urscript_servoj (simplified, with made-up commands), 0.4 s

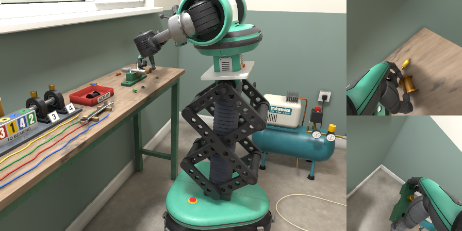R joints 131 93 -125 121 -126 105 -67, 386 -490 932, -1 0 -100, 1 -100 0, 96, tips 15 -9 123, 21 113 120, 5 111 125, -12 103 122, -29 104 103. L joints 73 -10 -87 73 28 -84 84, 483 -195 814, 0 0 -100, -100 0 0, 25, tips 16 -20 106, 17 -75 107, 6 -44 67, -10 -40 59, -21 -40 54. Torso joints 230. Base. Camera -218 1233 1227, 32 -86 -40, -94 -35 1
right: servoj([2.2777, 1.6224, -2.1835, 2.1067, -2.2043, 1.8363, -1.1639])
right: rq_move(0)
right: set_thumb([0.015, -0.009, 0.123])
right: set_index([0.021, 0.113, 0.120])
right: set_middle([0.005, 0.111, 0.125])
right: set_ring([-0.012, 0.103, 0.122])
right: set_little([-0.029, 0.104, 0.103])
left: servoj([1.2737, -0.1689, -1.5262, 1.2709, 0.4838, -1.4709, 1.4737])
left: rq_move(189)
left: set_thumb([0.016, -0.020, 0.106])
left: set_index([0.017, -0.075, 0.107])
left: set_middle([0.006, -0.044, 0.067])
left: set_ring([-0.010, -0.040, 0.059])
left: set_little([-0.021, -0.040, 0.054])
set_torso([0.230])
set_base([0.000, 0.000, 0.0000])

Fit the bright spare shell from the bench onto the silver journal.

right: servoj([2.2801, 1.6229, -2.1803, 2.1097, -2.2034, 1.8427, -1.1652])
right: rq_move(15)
right: set_thumb([0.014, 0.013, 0.125])
right: set_index([0.020, 0.087, 0.126])
right: set_middle([0.004, 0.090, 0.127])
right: set_ring([-0.011, 0.103, 0.122])
right: set_little([-0.028, 0.104, 0.103])
left: servoj([1.3082, -0.1589, -1.4815, 1.3211, 0.5072, -1.5299, 1.4531])
left: rq_move(229)
left: set_thumb([0.016, -0.026, 0.105])
left: set_index([0.017, -0.069, 0.106])
left: set_middle([0.006, -0.044, 0.064])
left: set_ring([-0.010, -0.041, 0.057])
left: set_little([-0.021, -0.041, 0.052])
set_base([0.000, 0.000, -0.0002])
